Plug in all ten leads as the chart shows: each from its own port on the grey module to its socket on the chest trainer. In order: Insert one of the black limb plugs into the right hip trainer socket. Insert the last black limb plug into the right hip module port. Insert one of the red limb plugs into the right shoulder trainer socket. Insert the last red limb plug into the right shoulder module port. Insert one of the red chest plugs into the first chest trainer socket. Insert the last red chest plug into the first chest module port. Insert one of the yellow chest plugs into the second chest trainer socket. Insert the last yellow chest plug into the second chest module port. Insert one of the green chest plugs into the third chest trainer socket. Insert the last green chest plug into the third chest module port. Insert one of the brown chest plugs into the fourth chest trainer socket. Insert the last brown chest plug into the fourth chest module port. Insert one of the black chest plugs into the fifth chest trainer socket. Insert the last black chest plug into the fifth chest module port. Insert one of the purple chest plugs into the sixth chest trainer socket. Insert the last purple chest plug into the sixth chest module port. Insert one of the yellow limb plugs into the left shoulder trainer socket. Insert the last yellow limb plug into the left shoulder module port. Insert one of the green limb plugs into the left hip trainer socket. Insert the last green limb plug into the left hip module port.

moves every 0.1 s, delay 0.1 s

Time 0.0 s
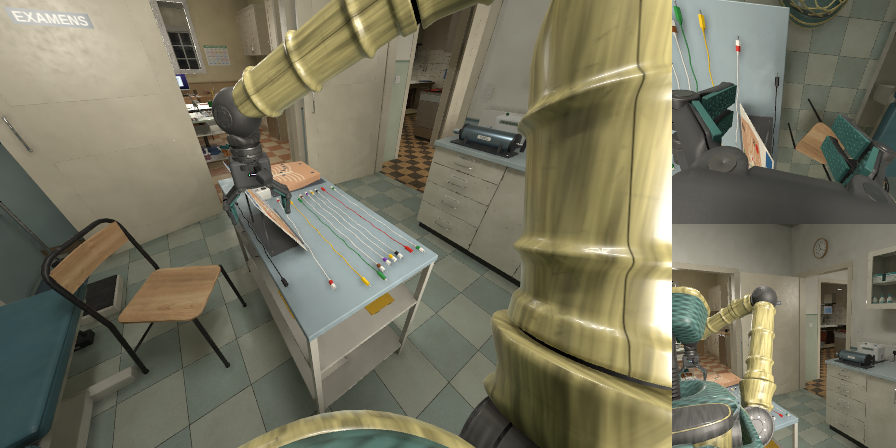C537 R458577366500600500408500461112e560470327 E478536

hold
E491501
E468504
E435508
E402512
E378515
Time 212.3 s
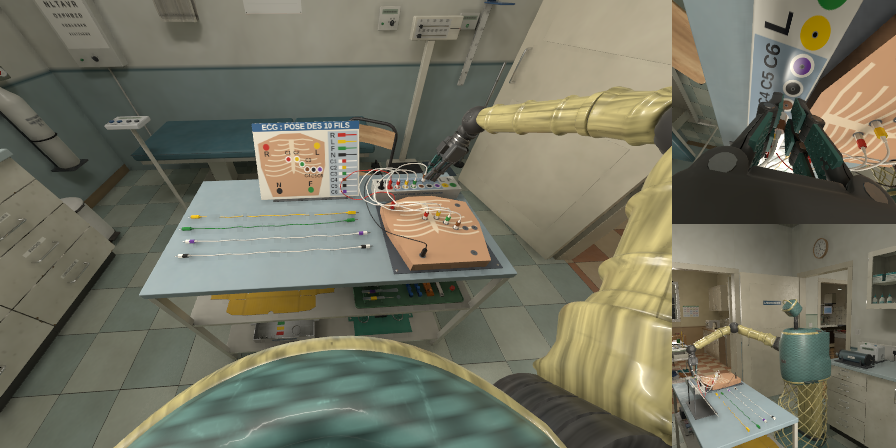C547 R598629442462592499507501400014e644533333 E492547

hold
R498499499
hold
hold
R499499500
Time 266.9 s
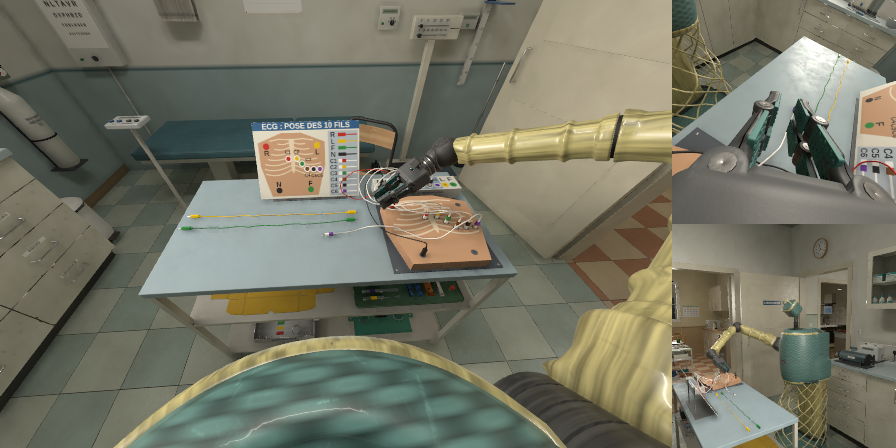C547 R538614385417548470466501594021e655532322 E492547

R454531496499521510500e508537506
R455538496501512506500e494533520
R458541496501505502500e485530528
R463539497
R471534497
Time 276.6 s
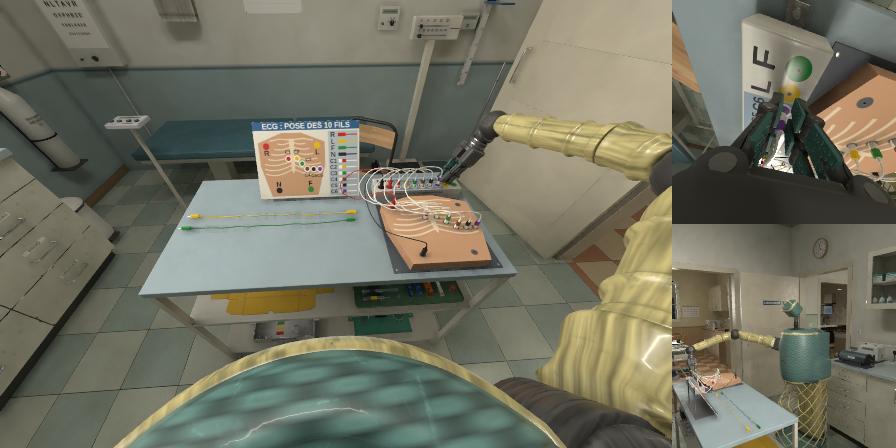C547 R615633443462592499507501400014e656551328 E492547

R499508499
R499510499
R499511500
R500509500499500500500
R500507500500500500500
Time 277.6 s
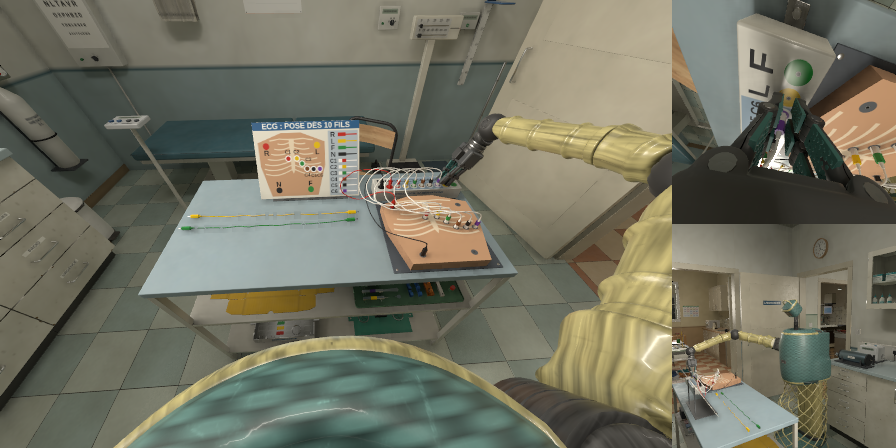C547 R614635442461592499507501400014e656552328 E492547

hold
hold
R499497500500500500510
R499497500500500500507
hold
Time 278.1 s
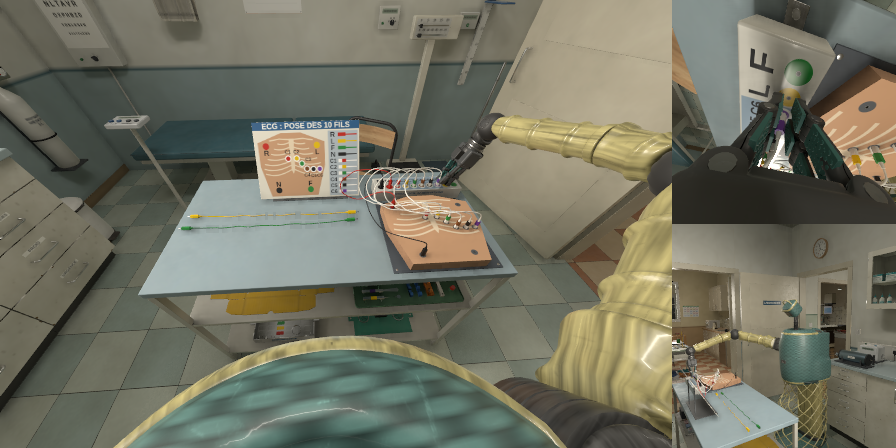C547 R614635442463593498507501400017e656551328 E492547

R500500499
R500499499
R501490499
R503479500
R506465500e503492494
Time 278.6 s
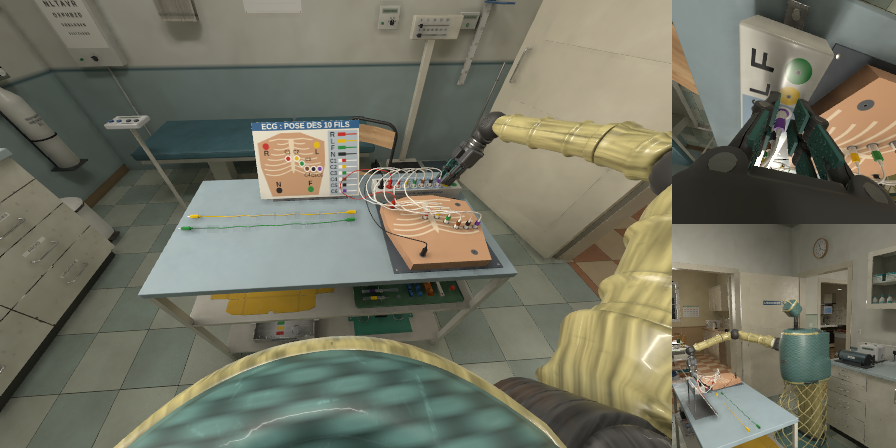C547 R615633442463593498507501400021e656550328 E492547

R507454500
R502445498
R492443496
R471454491500500499500e499481493
R452468487500500496500e497483496
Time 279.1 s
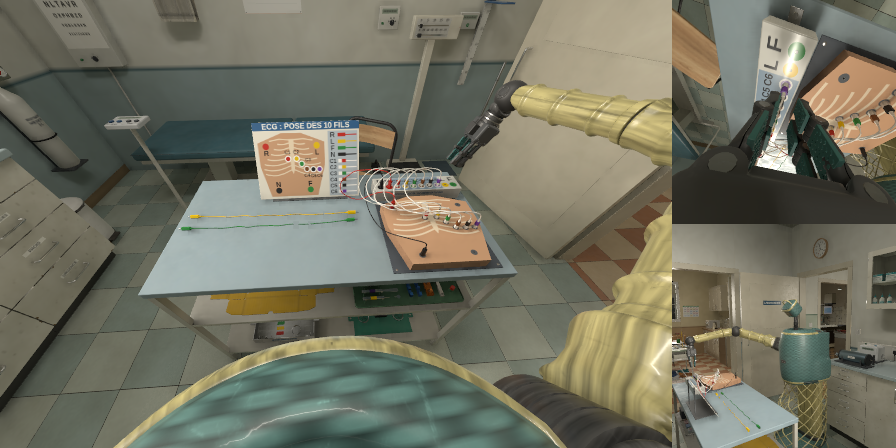C547 R616608442462593499507501400021e656542324 E492547

R443483486500500491500
R439492486500500487500
R438497485501500482500
R439497486501500477500e463462519
R440496486501500475500e452460525
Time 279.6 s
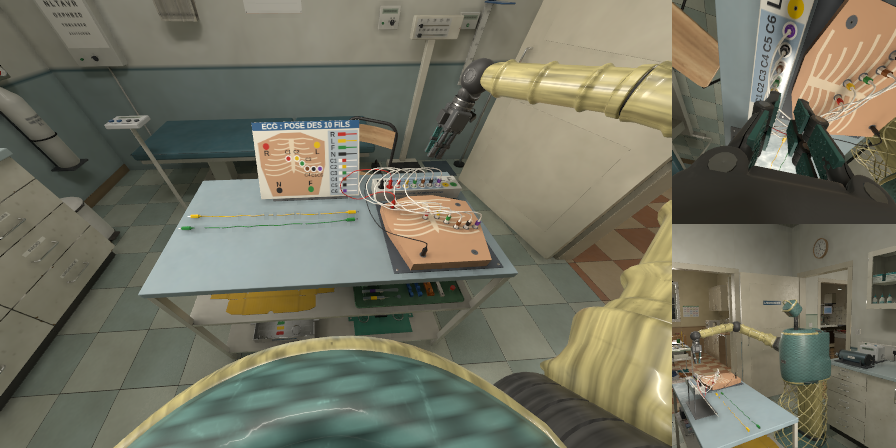C547 R590599435478597500506501400021e649528326 E492547

R439496486501500475500e441458527
R440497486501500475500e434461527
R442497486501501476500e432472529
R443499487501501477500e429478527
R445500487501500477500e422481525
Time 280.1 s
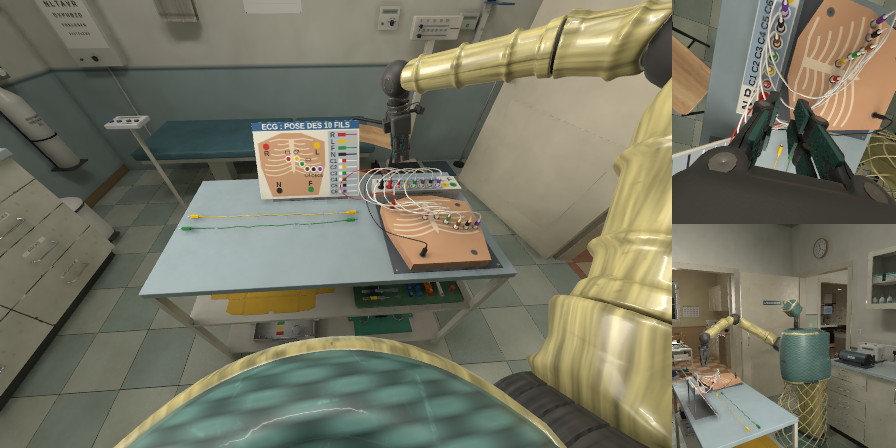C547 R555598426528596503506501400021e618508340 E492547

R445501487500500477500e417484522
R444502487500500477500e414490520
R445507487501500477500e412499518
R448515488501500477500e413509516
R452525489501500477500e414521515
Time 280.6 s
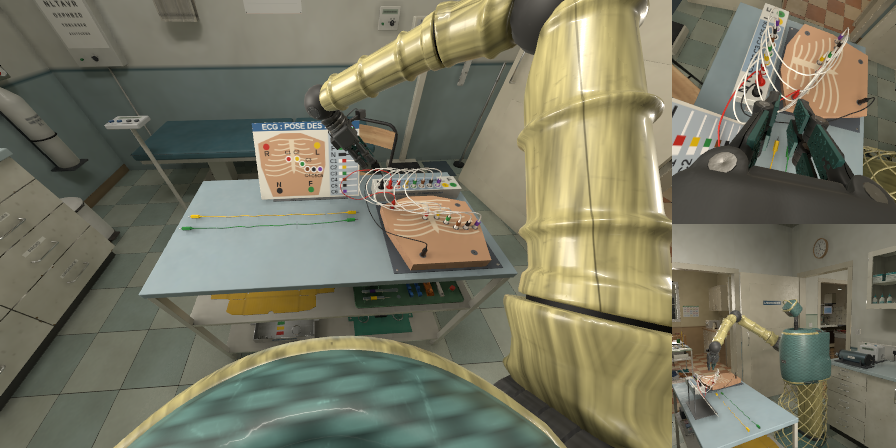C547 R529599419563578504506500400021e573502351 E492547

R458537490501500477500e417532514
R466547491500500479500e425543514
R476555494500500483500e440549514
R485557496501500487500e451547510
R492554497501499493500e453533500
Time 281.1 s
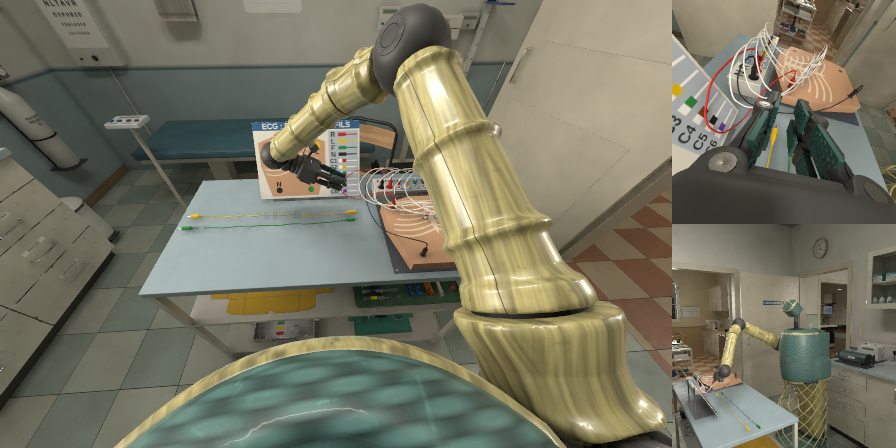C547 R505621413590543505505500400021e531521359 E492547

R494545497e464523497
R496531498
R499520499
R500509501
R499502500500500500500
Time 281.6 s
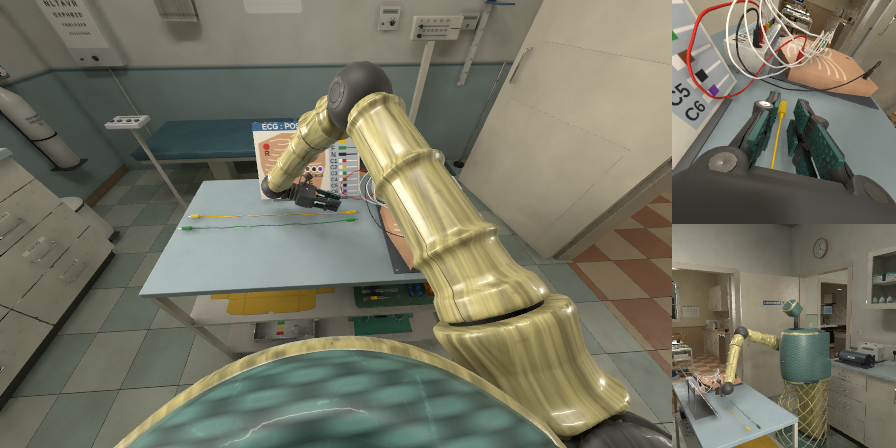C547 R502643412593537505506500400021e515535359 E492547

hold
hold
R501500500
hold
R501500500
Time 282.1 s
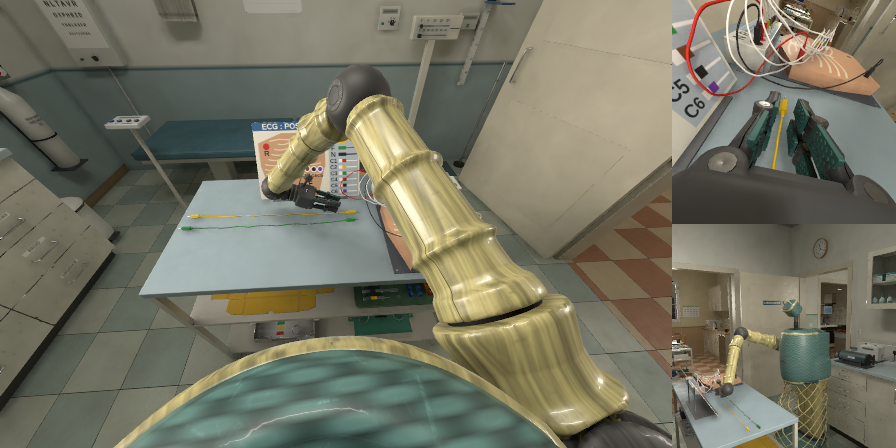C547 R502644412593537505506500400021e515535360 E492547

hold
hold
hold
R505503499
R511506499
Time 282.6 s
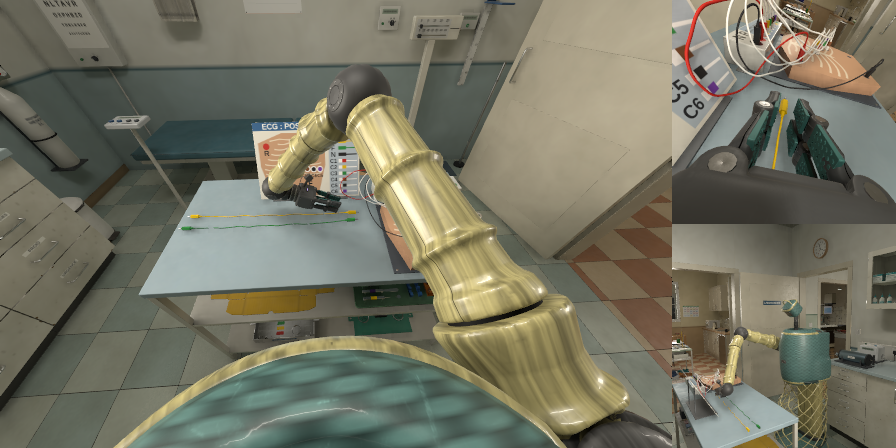C547 R503644412593537505506500400021e515535360 E492547

R516508499500500501500
R518508499e513499504
R517506499e513500504
R515503500e510499503
R514501500e509497502
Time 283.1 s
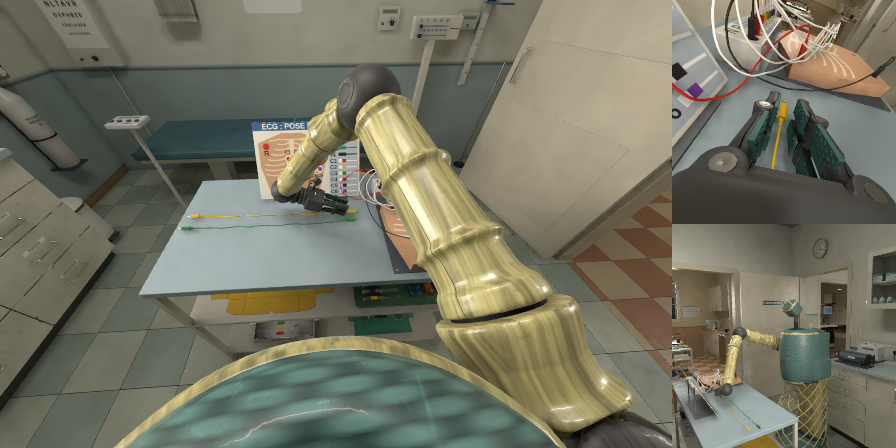C547 R511647412592538505506500400021e520535361 E492547

R513501500
R509504500
R505505500
R502504500
R501502500500500500490
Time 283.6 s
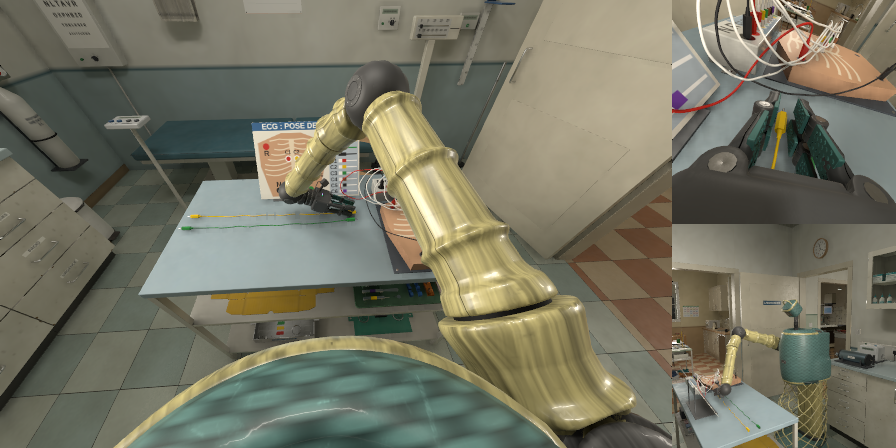C547 R516649412593538505506500400021e523534362 E492547

R501502500500500500490
R501502500500500500482
hold
hold
hold
R493499500
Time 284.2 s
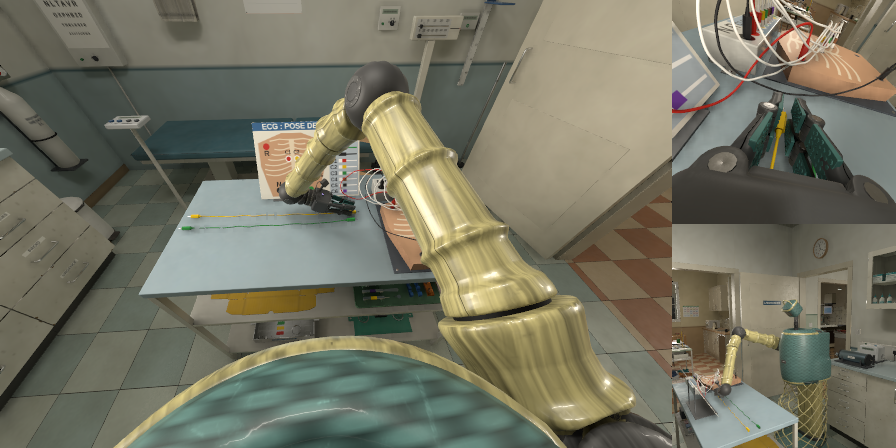C547 R517649412593537505506500400014e523535362 E492547

R483496499
R473488498e488499496
R470477498
R478462499
R488449500e502466487
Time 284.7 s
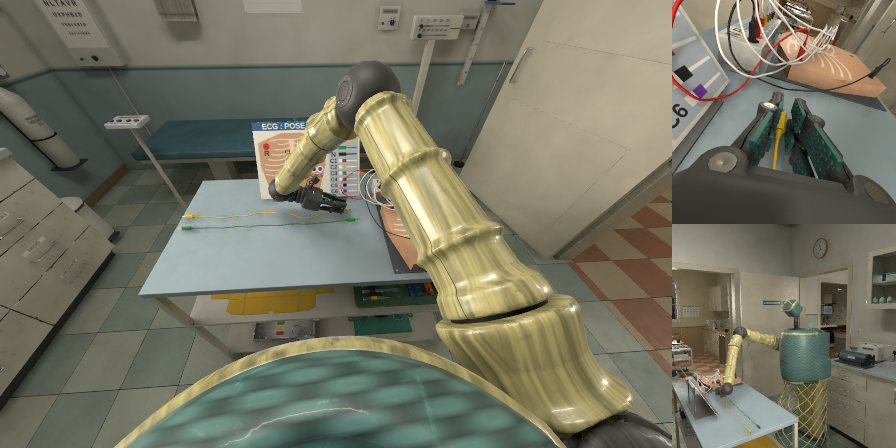C547 R507644412593538506506500400014e518533360 E492547

R497441500500500502500e514458487
R505440500499500505500e522454486
R515443501499501509500e536451485
R524447501499501513500e552451485
R536457501499500518500e557449479
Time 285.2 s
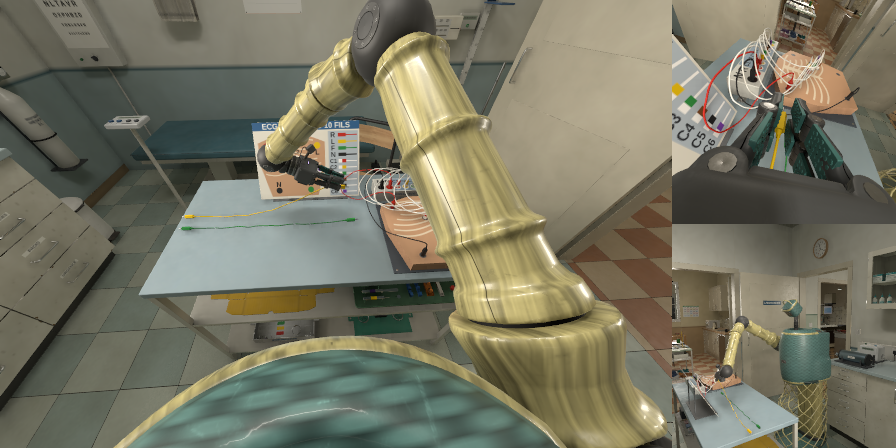C547 R506614412589545506506500400014e528510353 E492547

R546469502499500521500e556448471
R552480501499501523500e550450466
R556489502499500524500e544453463
R558496502499500525500e541460463
R559499501498500525500e542469466
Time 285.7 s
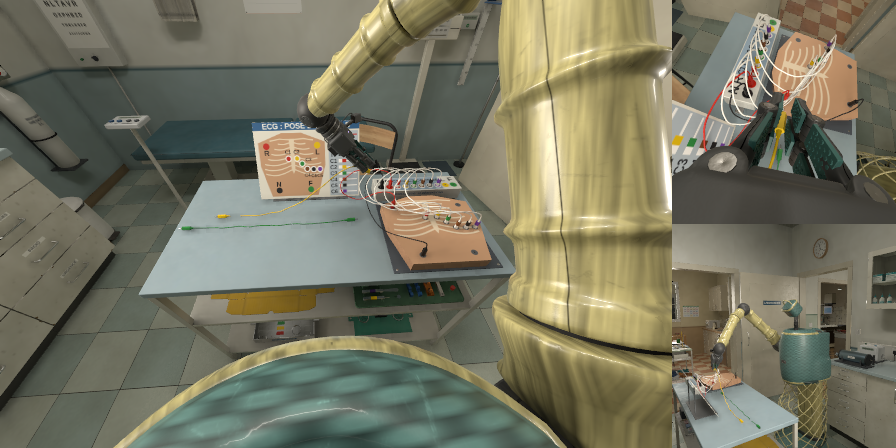C547 R532599413566575504506500400014e555483337 E492547

R559500502499500524500e545477470
R559501502499500524500e548484474
R559502502499499524500e551491478
R559502502499499524500e555498481
R559503501499500524500e558505484
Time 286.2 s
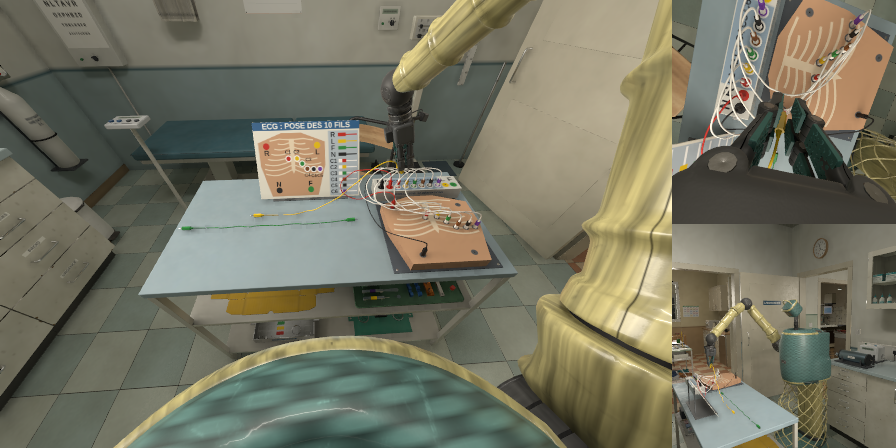C547 R561599414529596502506500400014e581472322 E492547

R560503501499500524500e560511487
R559504502499499524500e558517490
R558504502499499523500e555522493
R559504502499500520500e557528493
R559505501499500516500e560534492
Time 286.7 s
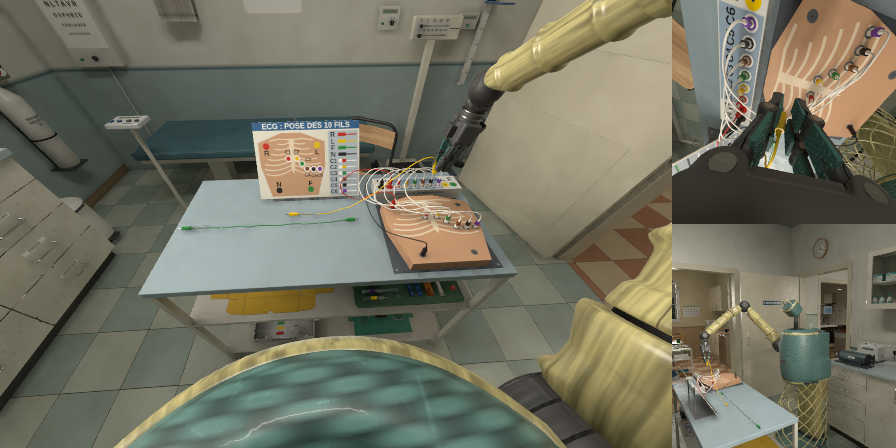C547 R596601416480598500507501400014e612479316 E492547

R557513500499499511500e552535495
R553523501500500506500e539533501
R539536502500500502500e525531508
R523547500e516529513
R510547500e510524514
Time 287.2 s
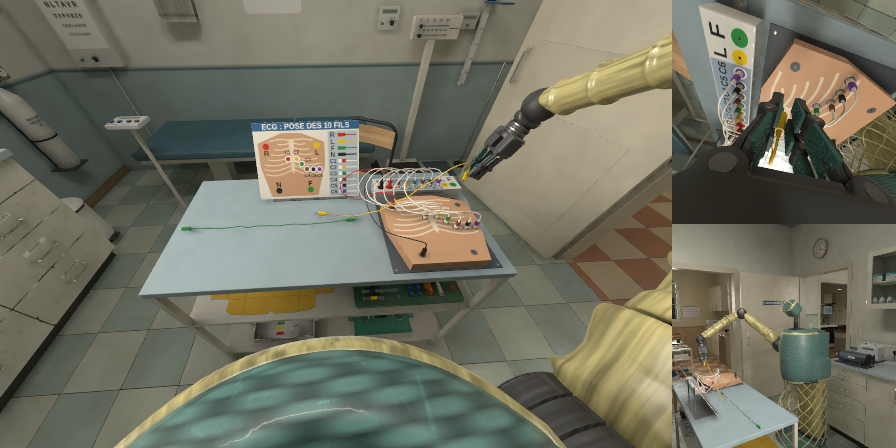C547 R625611417461592499507501400014e637498315 E492547

R502540499e506520513
R499530499e502514510
R499521499
R498510499
hold
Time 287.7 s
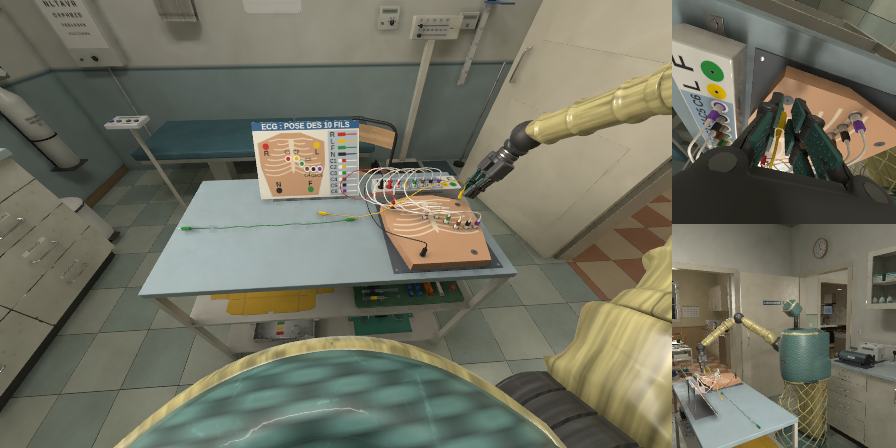C547 R628631417462592498507501400014e640508321 E492547

hold
R499499500
hold
hold
hold
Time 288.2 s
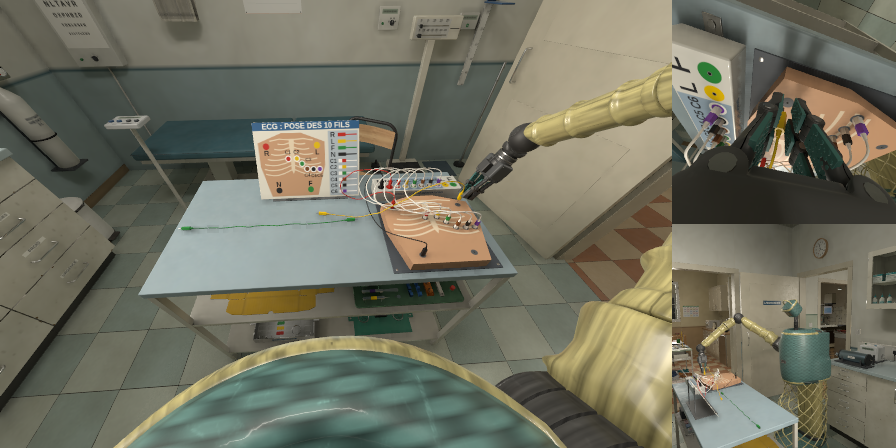C547 R628632417462592499507502400014e640508321 E492547

R498499500
R498499500
hold
hold
R501502497
R503505495
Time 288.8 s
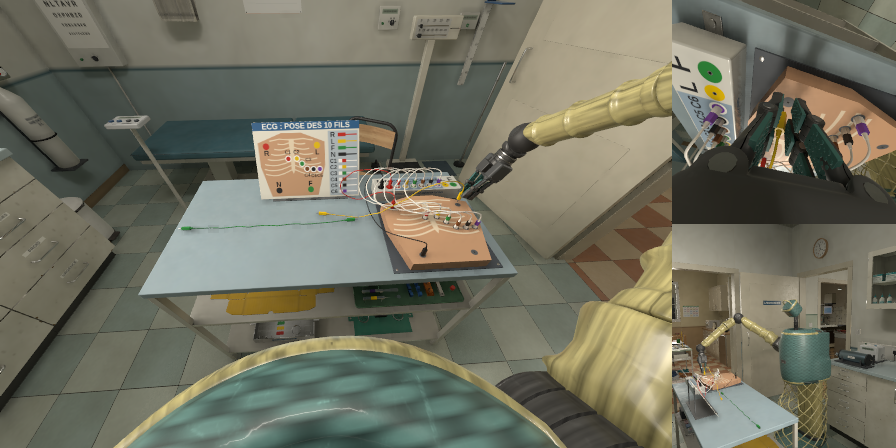C547 R628632417462592499507501400014e640508322 E492547

R502506496501500500500
R501506498
R500506499
R499505500
R499503500
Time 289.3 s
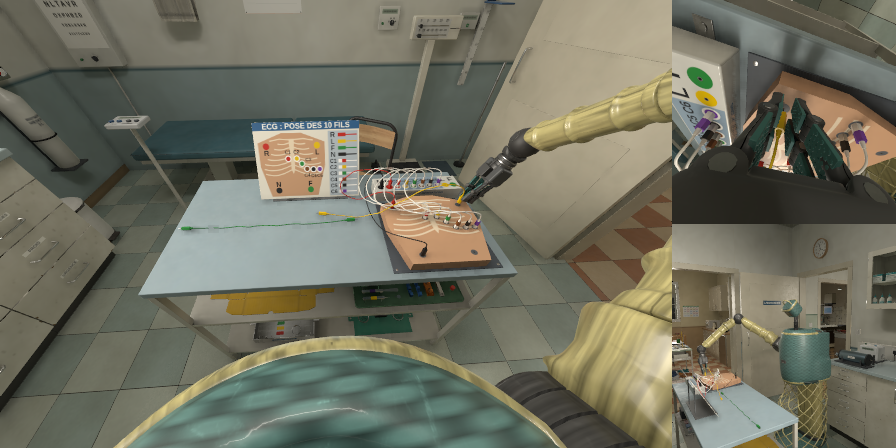C547 R629636416462592500507502400014e642510321 E492547

hold
hold
R499504500
R500506500
R500508500
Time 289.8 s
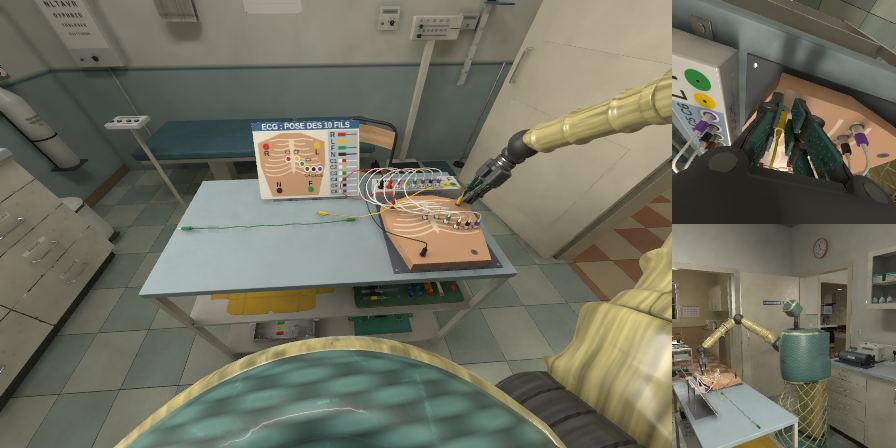C547 R629637416462592500507502400014e642510322 E492547

R500508500
R499509500
R499511500
R500509500500500500500
R500507499
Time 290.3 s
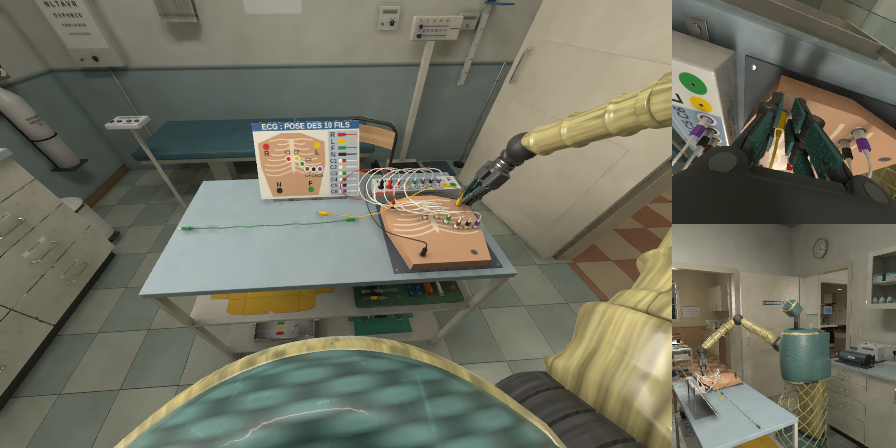C547 R629639416461592499507502400014e643512323 E492547

R500504499
R500501499
R499499500
R499497500500500498500
hold
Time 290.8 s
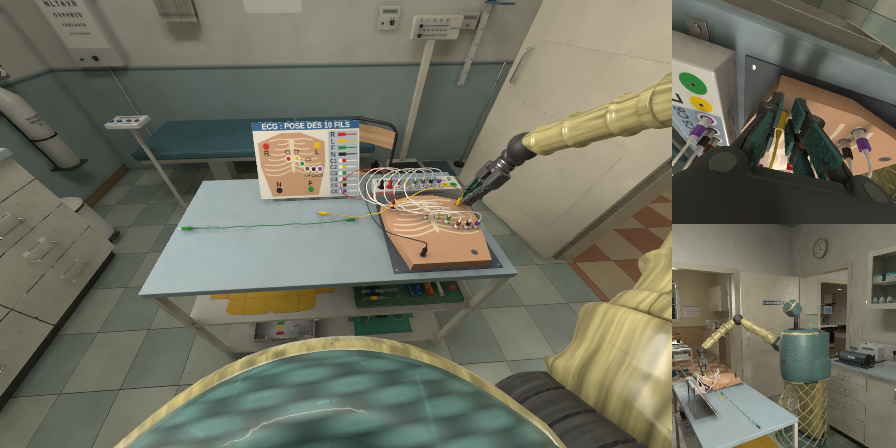C547 R629638416461592499507502400014e643512322 E492547

hold
R500497500500500500510
R500497500500500500507
hold
hold
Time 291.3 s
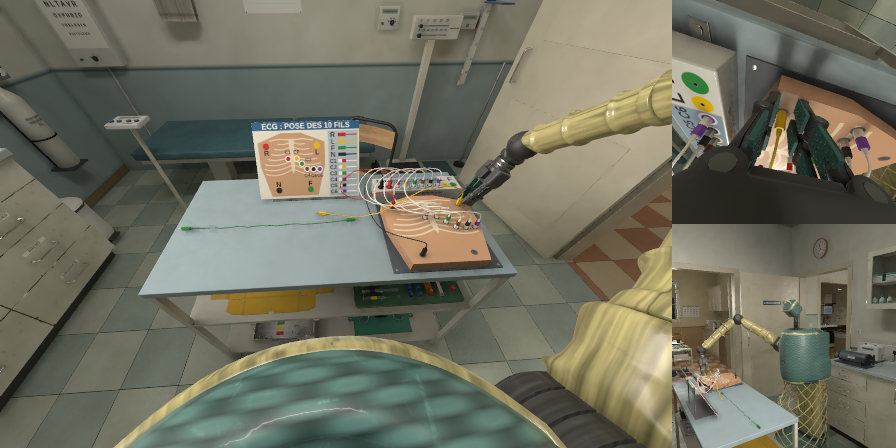C547 R629638416462593499507502400021e642511322 E492547

R500498499
R501490499
R503479500
R505465500
R507454500500501498500
R505444499500504494500
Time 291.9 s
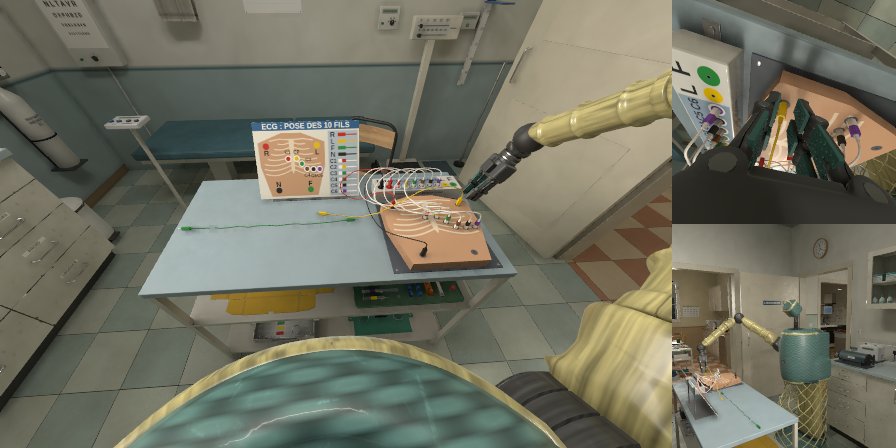C547 R630629416462592500507502400021e642507318 E492547

R498441498499508491500
R482447496498516487500e461451485
R467459494497523484500e457453486
R459474493496527484500e454461493
R459487493495528485500e451470503
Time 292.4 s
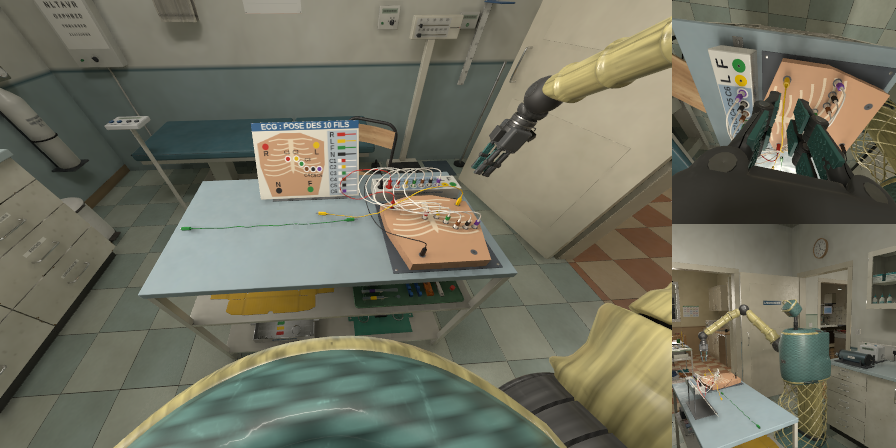C547 R625602414480598505484501401021e626484309 E492547

R462496495494528487500e439475514
R465500496493529489500e427480521
R463500496492529489500e422487525
R461499495491529490500
R461499496490529491500
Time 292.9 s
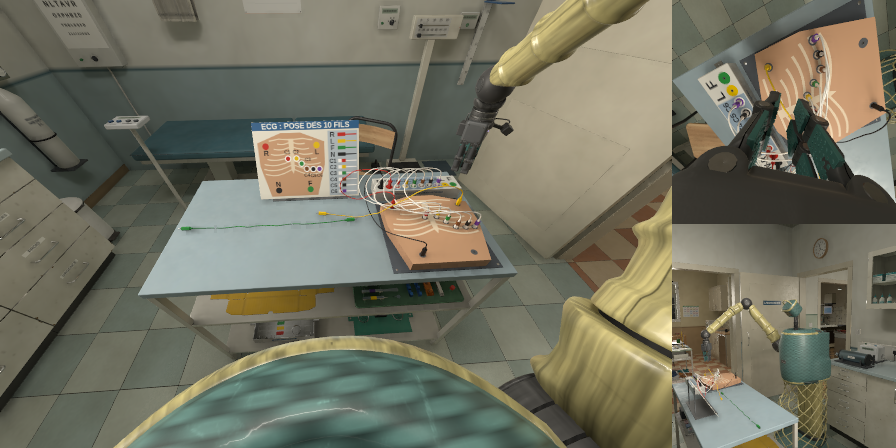C547 R607599411504600498439501421021e591471317 E492547

R464501498489529493500
R464502499488530494500
R464501498487530495500
R464501499486529497500
R465502500486529499500
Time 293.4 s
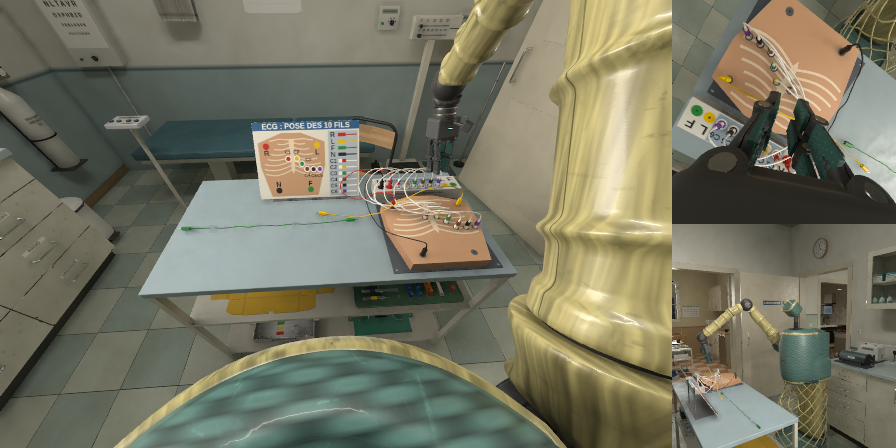C547 R585599409510595471404501471021e560476330 E492547

R467503500486529500500
R468502500486530501500
R468502500487530503500
R469503500488530505500
R470503499488530507500
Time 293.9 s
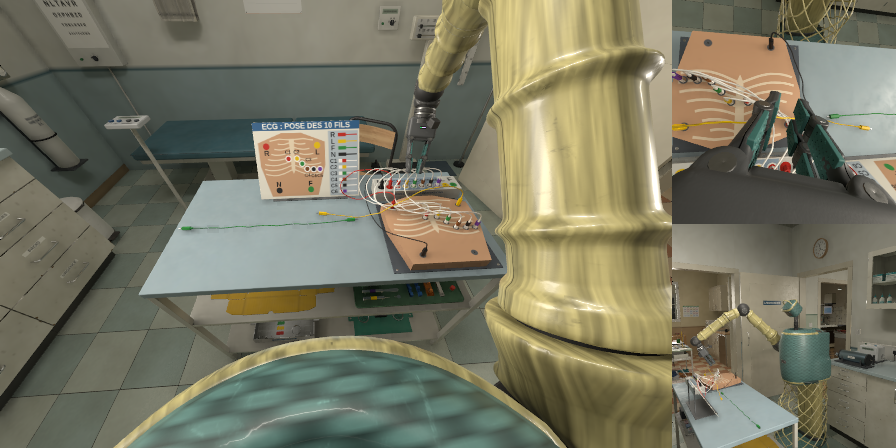C547 R566601409487585448403501526021e553487341 E492547

R470503499488529508500
R471503499489530509500e514506505
R471504499490530510500e515502502
R471504498492530511500e519498498
R472505498493530512500e521494495
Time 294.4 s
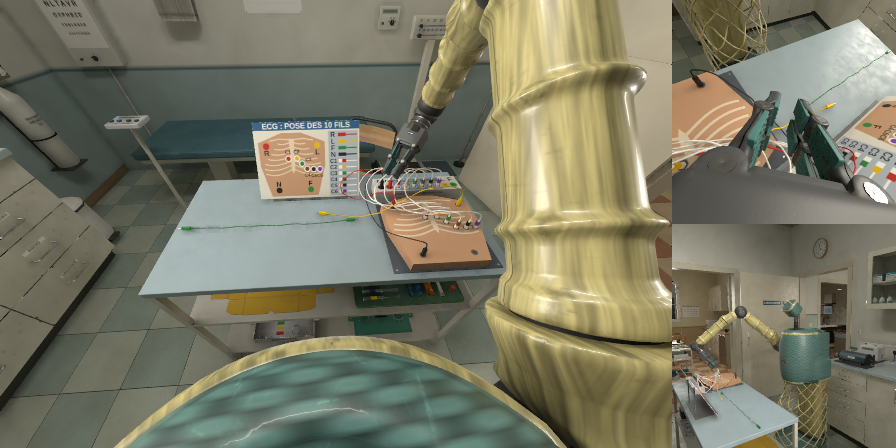C547 R549603409447569450432501573021e558491344 E492547

R472506497495531513500e522492493
R471508497496531513500
R467512497497530513500
R463517497499530513500e522497495
R458526498500526511500e515505502
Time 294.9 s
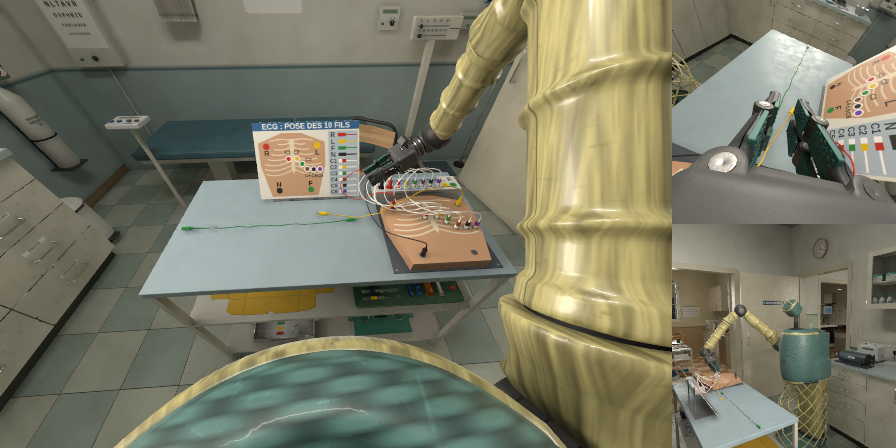C547 R532608407414549483481501598021e568488342 E492547

R454534499501520508500e509515512
R455542501501512505500e499526521
R460546503501506502500e490533526
R466545504e486534525
R471541503e486532522
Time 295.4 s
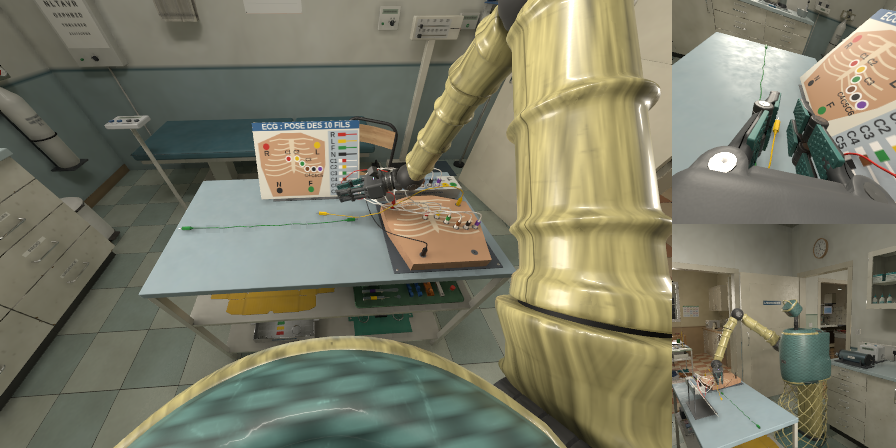C547 R511625407408537510511501599021e569499350 E492547

R478531502
R485521502
R493510501
R498503500
hold
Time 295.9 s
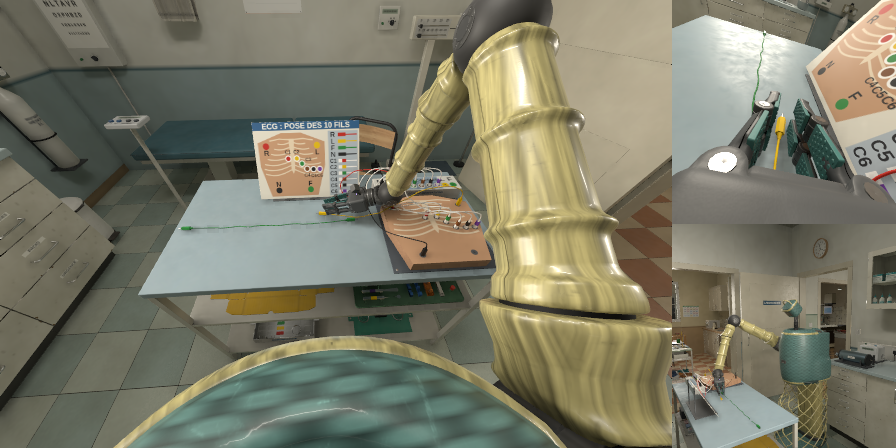C547 R498643408408537511512501599021e564511357 E492547

hold
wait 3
R501500500
hold
hold
hold
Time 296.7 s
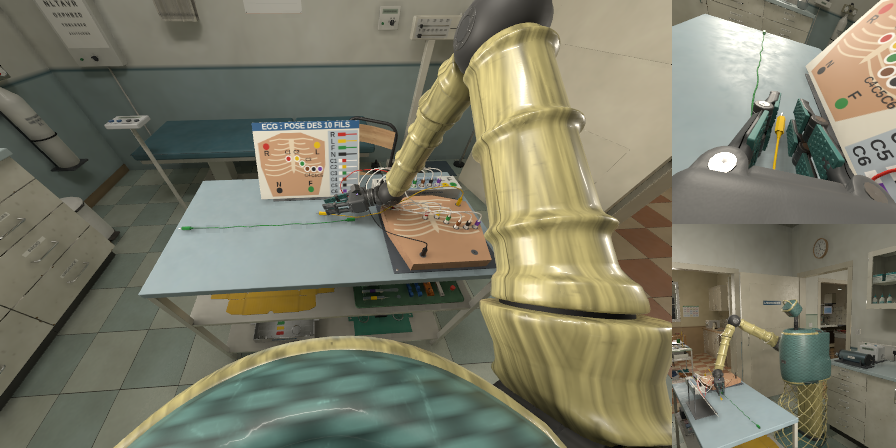C547 R498643408408537511512500599021e564511358 E492547

R497505501
R495510501
R494511502500499499500
R494510502
R494509501e493508504
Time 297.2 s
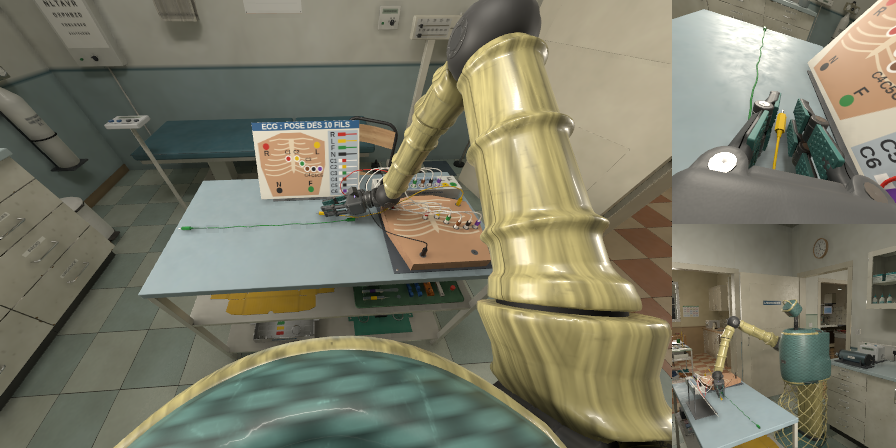C547 R497646409408538511512500599021e563514359 E492547

R495508501e495507504
R497505501e498505503
R499502500500501500500e500502501
R499502500500501500479
hold
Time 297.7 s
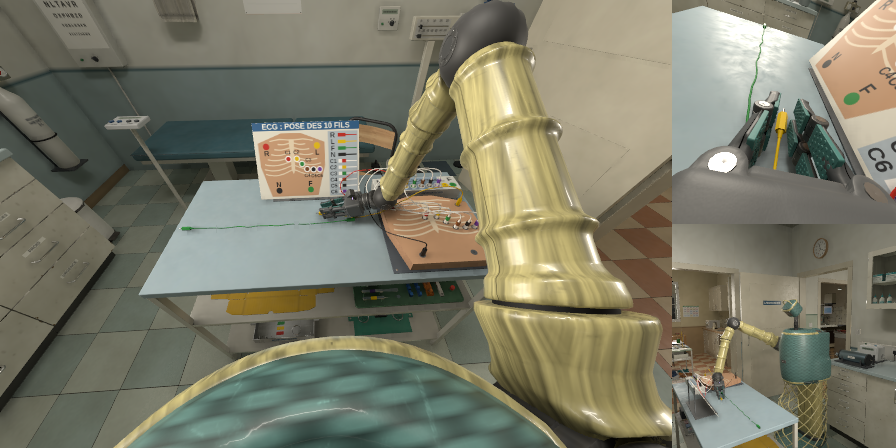C547 R495649410408538511512500599021e561517361 E492547

hold
hold
hold
hold
R502494501
R504484502
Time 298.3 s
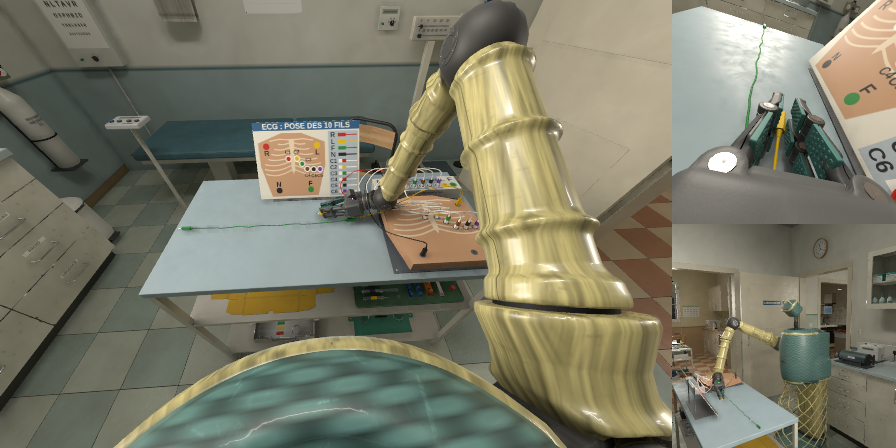C547 R495649409408537511512500599014e561517361 E492547

R507470502500500499500e501475487
R509460502500499497500e497465480
R510452503499499491500e485452470
R509447503498498485500e469444461
R509446504499492479500e450447457
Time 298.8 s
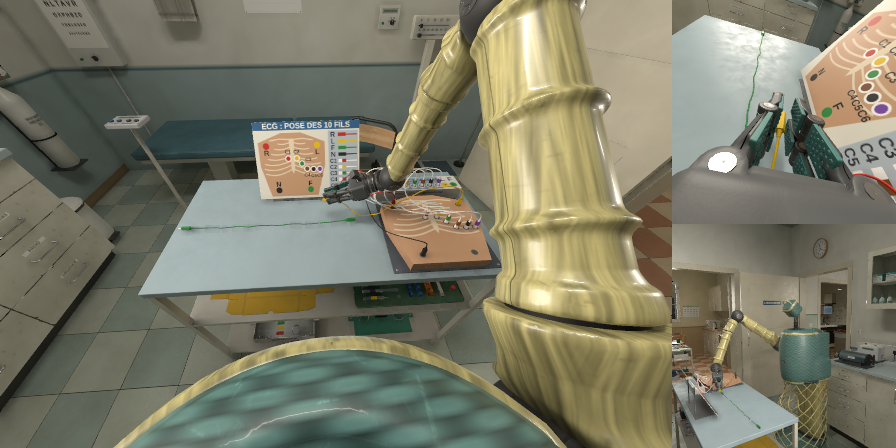C547 R500629411412546510512500599014e560501351 E492547

R511450505499486475500e438460458
R513458506500481475500e440477467
R514466506501477477500e451490479
R516473505503474480500e462498488
R518478504504473483500e470502492
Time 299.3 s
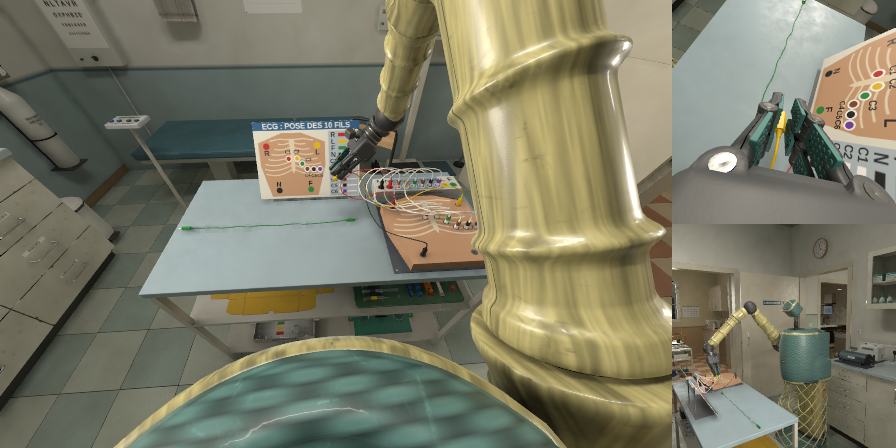C547 R507606414439578488480499598014e533482332 E492547

R519482503506473484500e487500495
R521485504507472485500e499496495
R523487504509472487500
R524490504510472488500
R525492503511472488500
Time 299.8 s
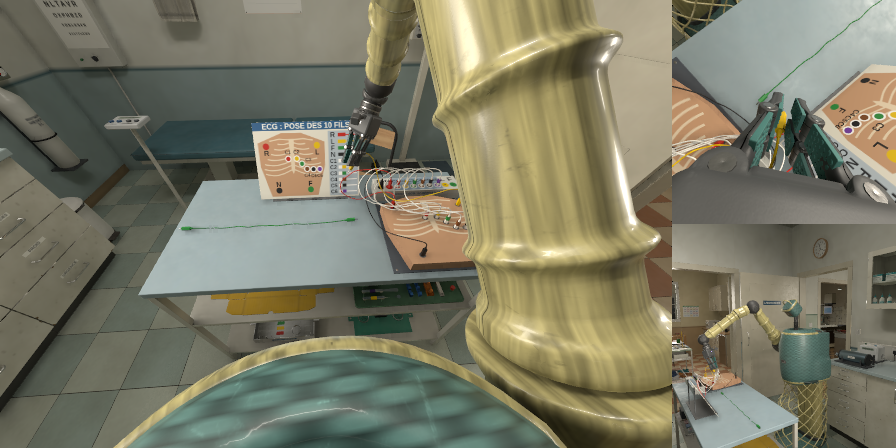C547 R518597416472593478434498575014e525481328 E492547

R527494503513472489500e501488487
R529497503514472491500e515483486
R530499503515472493500e518482485
R530500503515472494500e519483484
R530500503516472495500e524482484
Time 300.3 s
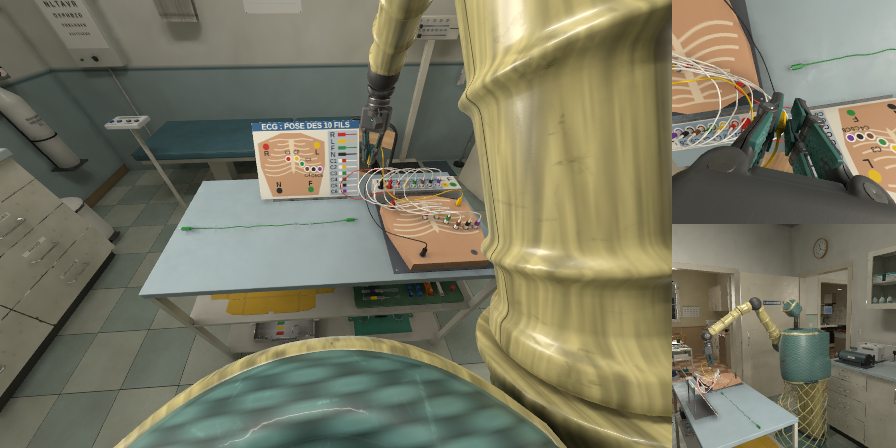C547 R532594418495600492407498536014e529474321 E492547

R531501504517472497500
R533501505516472500500
R534502506515472502500
R534501506514472503500
R534501507512472503500e574499495
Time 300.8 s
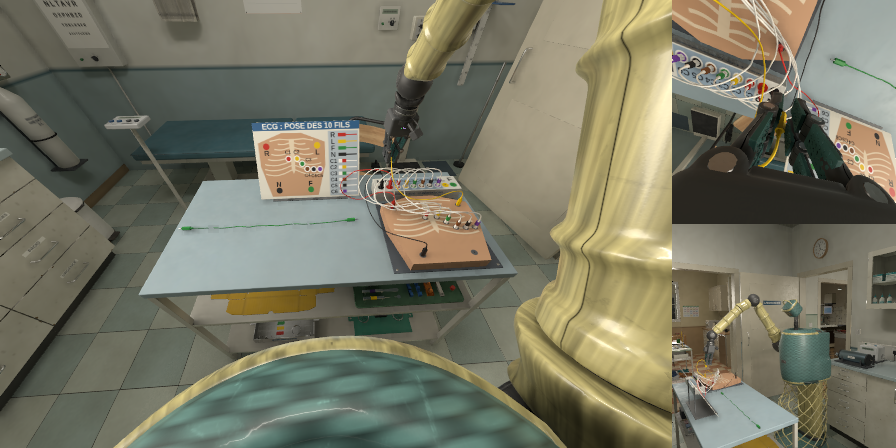C547 R552595421494597522402498479014e553465315 E492547

R535500509510471504500e568506499
R536500510507470504500e565512502
R537500511505470503500e568519503
R537500511502470502500e569527506
R536499512501469501500e563532509
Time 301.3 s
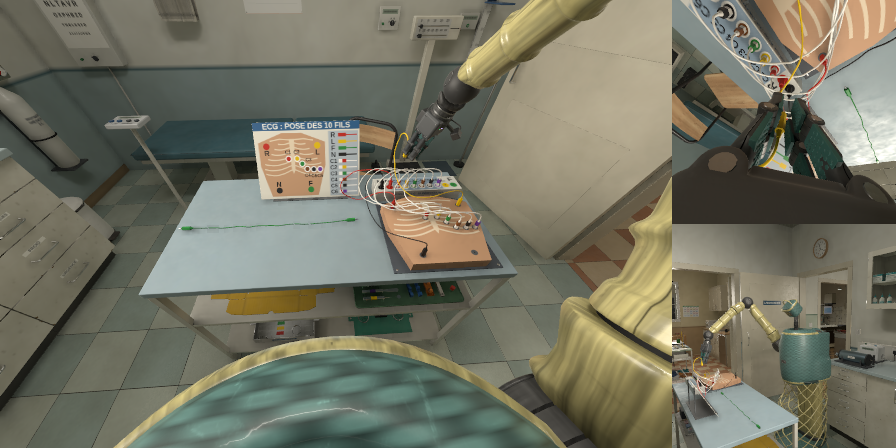C547 R571595426473593526429499430014e591469315 E492547

R536498514500468501500e554534512
R537498514500468500500
R540499516500469500500
R544499517500470500500
R550500518500474500500
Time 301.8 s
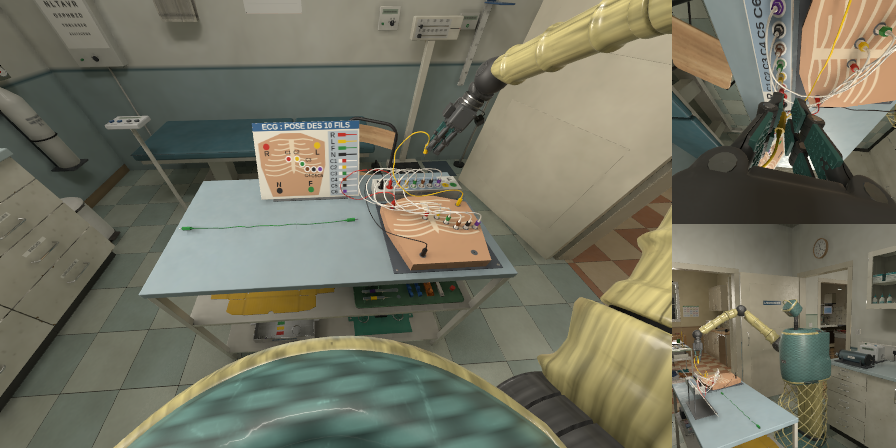C547 R592594435463593506482499402014e619488322 E492547

R555503518500480500500
R553514515500489500500
R547529512
R533543509
R518552505
